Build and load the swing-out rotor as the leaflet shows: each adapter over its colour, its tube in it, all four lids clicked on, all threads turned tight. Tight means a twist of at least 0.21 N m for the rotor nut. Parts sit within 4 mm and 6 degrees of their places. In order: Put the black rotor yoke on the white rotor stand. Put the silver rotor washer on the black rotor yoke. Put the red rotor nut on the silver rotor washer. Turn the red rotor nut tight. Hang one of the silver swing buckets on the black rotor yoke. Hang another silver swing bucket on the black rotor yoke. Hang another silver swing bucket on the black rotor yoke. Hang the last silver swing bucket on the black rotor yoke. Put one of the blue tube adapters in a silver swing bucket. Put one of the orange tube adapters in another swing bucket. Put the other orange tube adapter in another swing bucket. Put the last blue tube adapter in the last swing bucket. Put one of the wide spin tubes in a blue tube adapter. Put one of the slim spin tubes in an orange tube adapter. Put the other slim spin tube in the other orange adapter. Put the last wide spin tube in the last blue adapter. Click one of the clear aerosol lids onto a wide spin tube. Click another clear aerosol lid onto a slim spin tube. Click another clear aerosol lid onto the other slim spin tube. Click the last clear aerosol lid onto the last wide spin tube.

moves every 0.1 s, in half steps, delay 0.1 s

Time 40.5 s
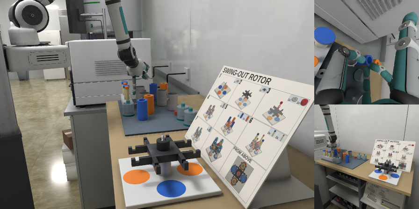C516 R477555601521557580598492480016t500482633i609464633m509512633r491512633l391465633e437423531

R499508497t500502499i504499497m499499499r500499499
R500522496t500503498i502500499m498497498r501498498l498499498
R498532495t500501501i504499496m500501501r499501501l496499496
R498536495t500501501i502500498m501501501r499501501
R498532495i502499498l496499496
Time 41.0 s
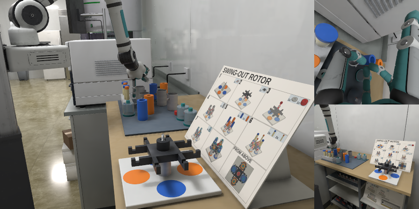C516 R477559601521557579598492480011t500485631i611464631m507510631r492510631l391464633e440426533

R498528495i503499497l497499498
R498522495
R498516495i501500498l497499497
R500508496
Ri502499498
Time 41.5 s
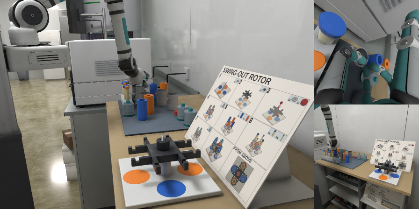C516 R477567601521557580598492480013t500485632i612464630m509512632r491512632l390464631e443433535

Ri502499498l496499496
Rl495499496
Ri502499498l494499495
R501502498i503499497
R507502499l494499494
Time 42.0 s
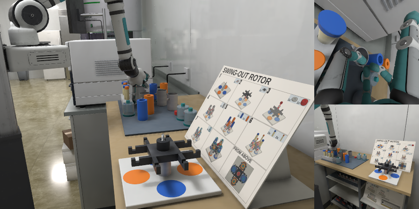C516 R477567601521557579598492480013t500485632i611464631m509512632r491512632l390464632e443433535

R515502500i501500499l495500495
R524500499i501500499l497501497
R530498500l498503499
R535500499i502499498
R535498499l497502498
